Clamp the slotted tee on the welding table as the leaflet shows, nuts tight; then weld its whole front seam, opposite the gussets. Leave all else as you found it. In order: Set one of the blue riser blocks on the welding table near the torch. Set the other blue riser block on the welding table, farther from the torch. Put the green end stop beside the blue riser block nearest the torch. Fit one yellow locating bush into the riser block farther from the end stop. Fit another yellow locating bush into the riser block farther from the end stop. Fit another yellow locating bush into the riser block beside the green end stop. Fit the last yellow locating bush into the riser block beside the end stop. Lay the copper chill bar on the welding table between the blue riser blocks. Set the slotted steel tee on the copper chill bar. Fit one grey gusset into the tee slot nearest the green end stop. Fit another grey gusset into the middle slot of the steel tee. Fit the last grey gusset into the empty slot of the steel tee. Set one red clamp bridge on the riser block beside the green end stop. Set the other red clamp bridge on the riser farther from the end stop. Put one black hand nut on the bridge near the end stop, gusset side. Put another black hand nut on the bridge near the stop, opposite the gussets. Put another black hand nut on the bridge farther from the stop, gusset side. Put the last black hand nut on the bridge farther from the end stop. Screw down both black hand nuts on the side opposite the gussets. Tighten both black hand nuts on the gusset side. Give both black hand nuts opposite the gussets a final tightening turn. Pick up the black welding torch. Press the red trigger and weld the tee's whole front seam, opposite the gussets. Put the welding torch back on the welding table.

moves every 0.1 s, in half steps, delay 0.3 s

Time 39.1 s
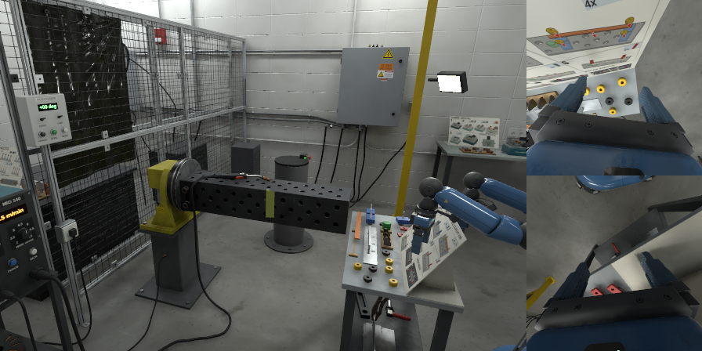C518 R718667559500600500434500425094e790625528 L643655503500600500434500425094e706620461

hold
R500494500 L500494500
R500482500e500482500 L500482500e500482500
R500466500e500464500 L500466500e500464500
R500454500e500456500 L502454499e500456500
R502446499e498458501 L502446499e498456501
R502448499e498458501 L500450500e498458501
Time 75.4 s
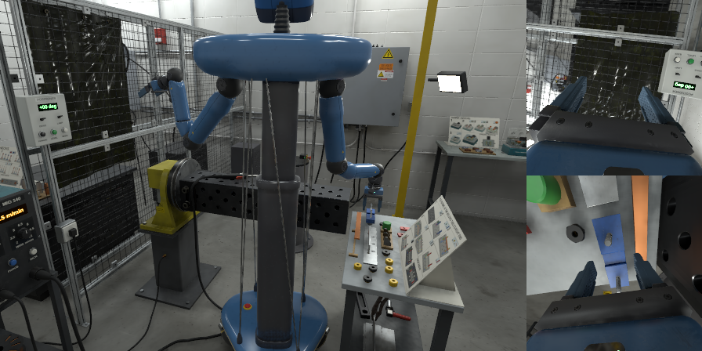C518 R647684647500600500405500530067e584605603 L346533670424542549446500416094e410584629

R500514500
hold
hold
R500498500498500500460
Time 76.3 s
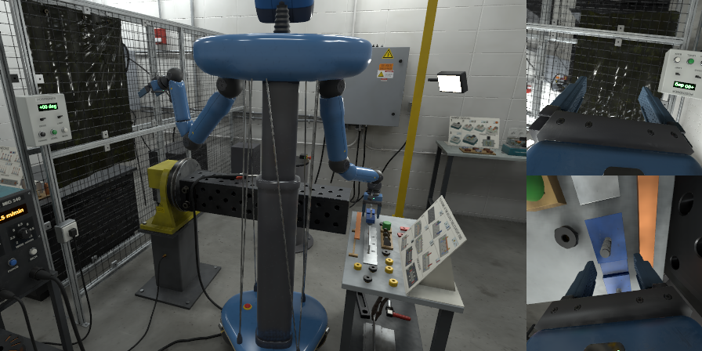C518 R648693647500600499405500530065e587604606 L346533670424542549446500416094e410584629

R500498500500500500490
R500498500500500500490
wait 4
R502466500
R503428503
R508392514
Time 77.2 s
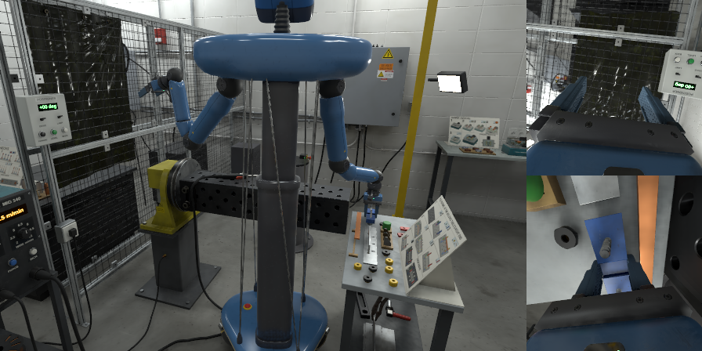C518 R647693647500600499405500531045e587604605 L346533670424542549446500416094e410584629

R499370521
R480366526
R456378528
R428398527
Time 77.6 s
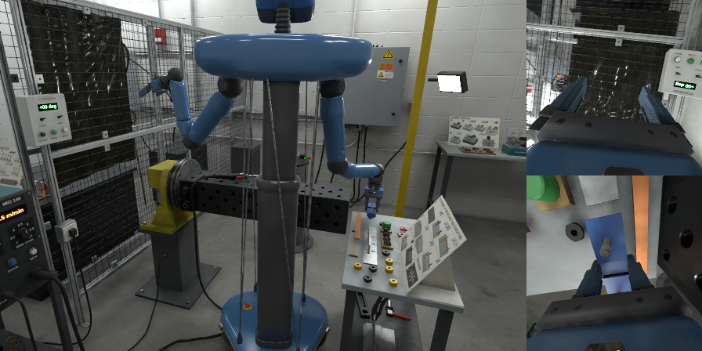C518 R648684647499600499405499531045e584605604 L347532671424542549446500416094e410584629

R410412527
R394430521
R386448515
R384470505
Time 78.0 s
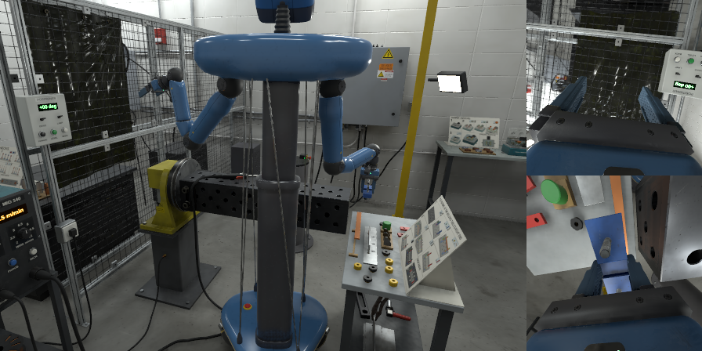C518 R639657653500600499405500531045e578606602 L346532670424542549446500416094e410584629

R392490499
R425514497
R460528498
R485520500
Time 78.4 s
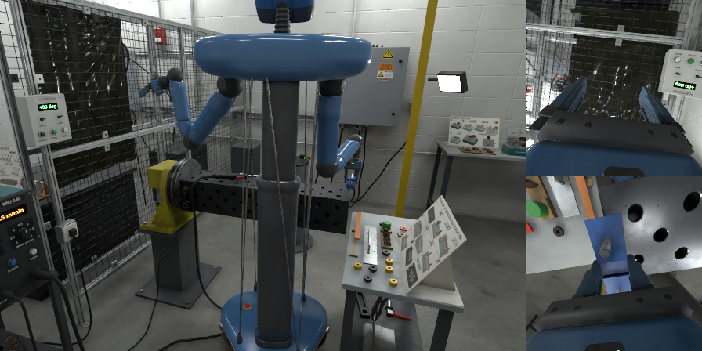C518 R615647657500600499405500531045e569607594 L346533671424542549446500416094e410584629

hold
hold
hold
hold
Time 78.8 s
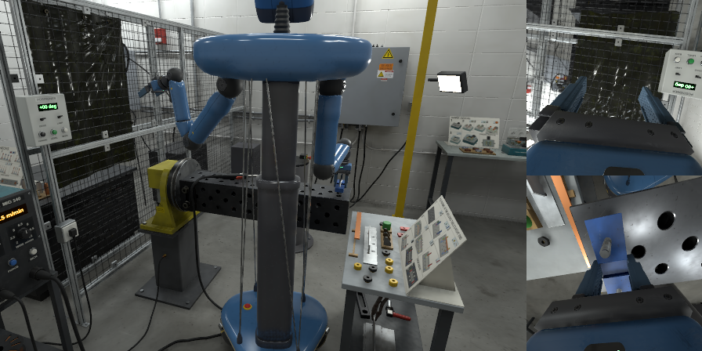C518 R604653656500600499405500531045e565607588 L346533670424542549446500416094e410584629

hold
R498490499
R498490499
R498490499
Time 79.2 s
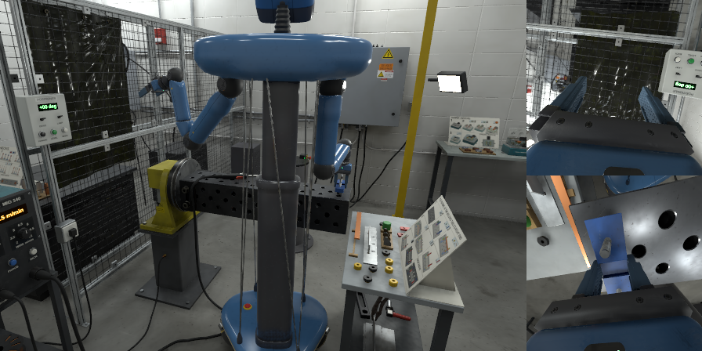C518 R604653656500600499405500531045e565607588 L346533671424542549446500416094e410584629

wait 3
R500494500
R500498500500502500500
R500500500
R500502498
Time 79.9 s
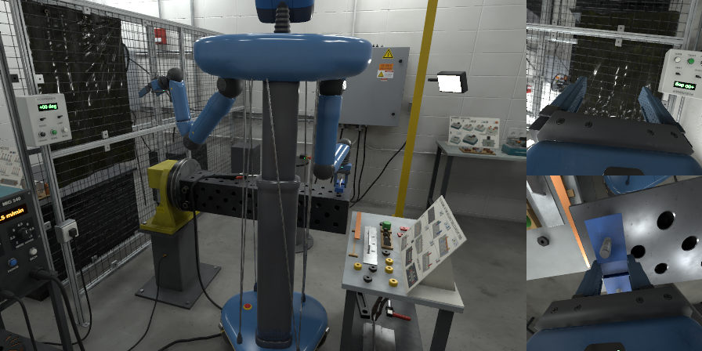C518 R604653656500600499405500531045e565607588 L346533670424542549446500416094e410584629

R500502498
R498502499
R498502500
R500502498
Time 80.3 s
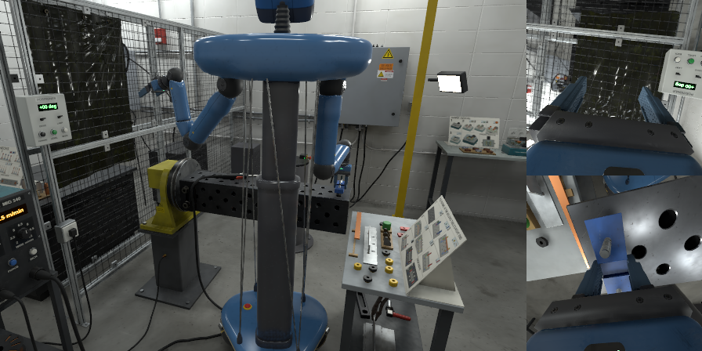C518 R604655656499600499405500531045e565607588 L346533671424542549446500416094e410584629

R500502498
R500502500
R498502500
R498502499
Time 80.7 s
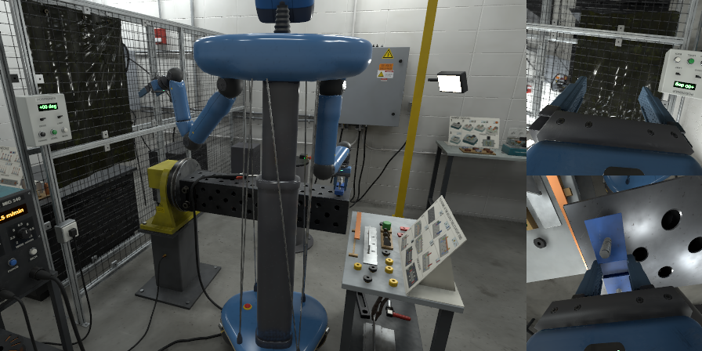C518 R604657656499600499405500531045e565606587 L346533670424542549446500416094e410584629

R500502498
R500500500
hold
hold
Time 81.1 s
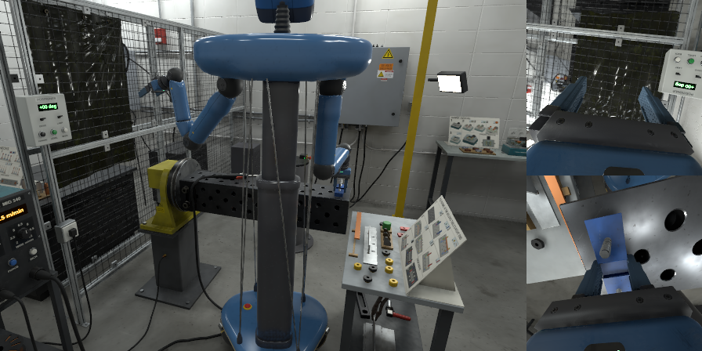C518 R604660656500600499405500531045e565606587 L346533670424542549446500416094e410584629

R500496500500500500500
hold
R500492500
hold
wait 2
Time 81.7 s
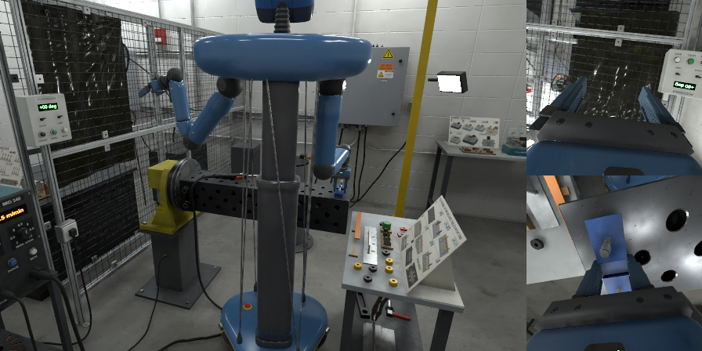C518 R604660656500600499405500531045e565606587 L346533670424542549446500416094e410584629

hold
hold
hold
hold
R500498498500500500511
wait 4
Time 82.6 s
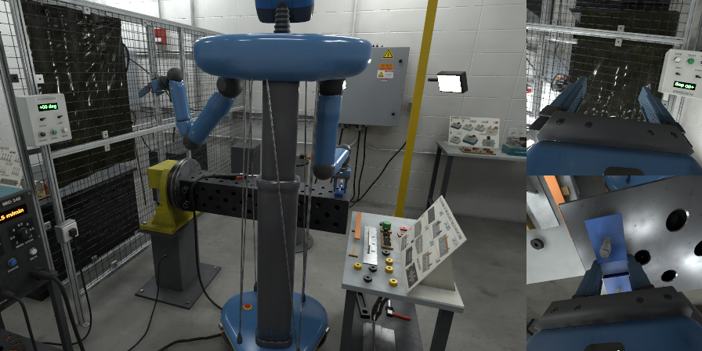C518 R604660656500600499405500531045e565606587 L346533670424542549446500416094e410584629

hold
R500494500500500500506
R500470500
R512448497500506500500
R546452488500522500500
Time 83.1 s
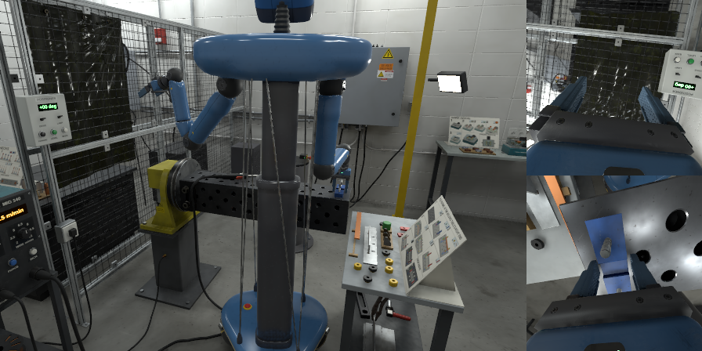C518 R604660656500600499405500531056e565606587 L346533670424542549446500416094e410584629

R583472477500538500500
R598500464500544500500
R602522453500546500500
R597532444500548498500
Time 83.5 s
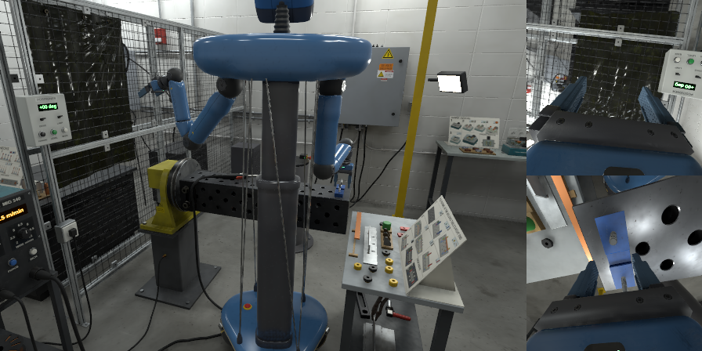C518 R608651655500600499408500538062e566607589 L346533670424542549446500416094e410584629

R591538435500548498500
R583542429500544498500
R577546422500544498500
R570550418500544498500
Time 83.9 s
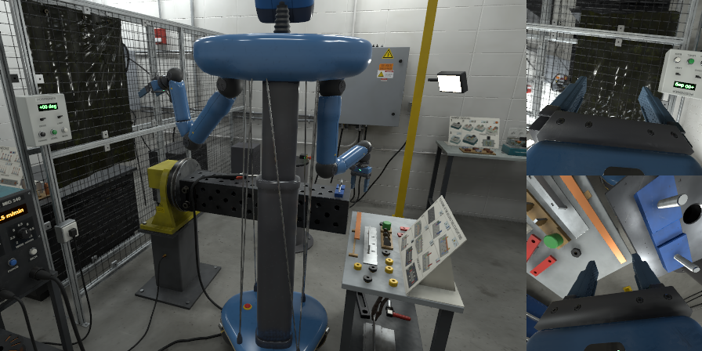C518 R627653647499600500423499564062e570607594 L346533670424542549446500416094e410584629

R560552414500542498500
R548552415500538498500
R538552422498532499500
R525548438498526499500
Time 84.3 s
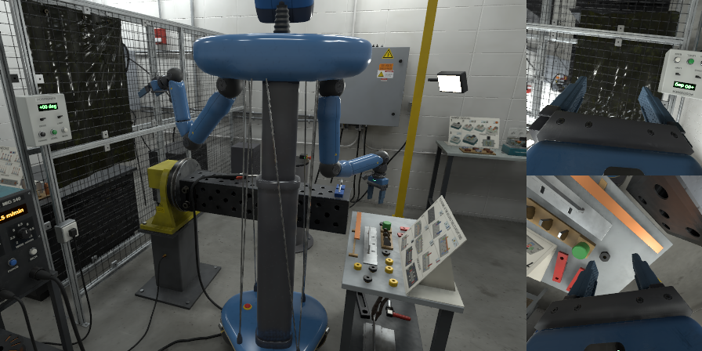C518 R647664629500600501453499588062e574606596 L346533670424542549446500416094e410584629

R514540459500518498500
R505522480
hold
hold
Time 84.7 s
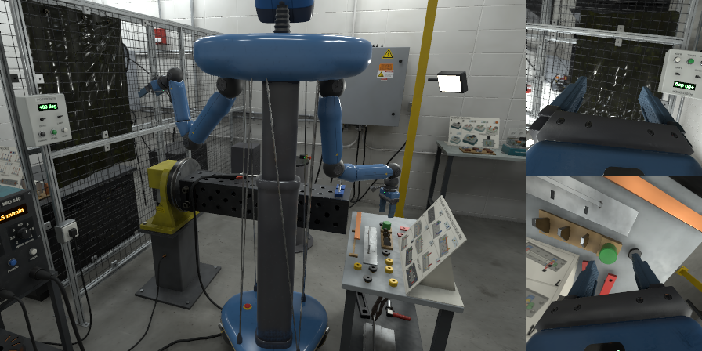C518 R655674614500600500474500597062e578606595 L346533670424542549446500416094e410584629

hold
hold
hold
R502502500
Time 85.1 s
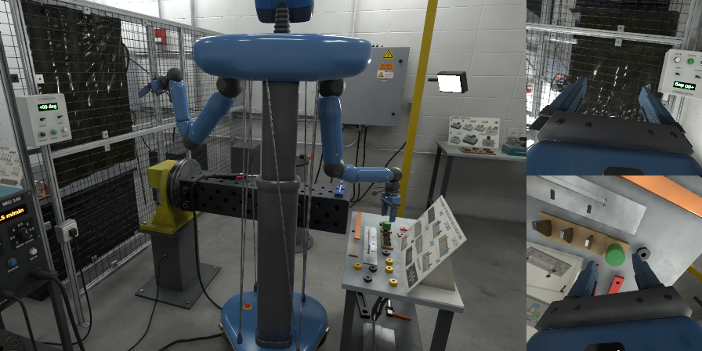C518 R656678610501600500479500598062e579606595 L346533670424542549446500416094e410584629

R504502501
hold
hold
R498504500
R498520500499500502500
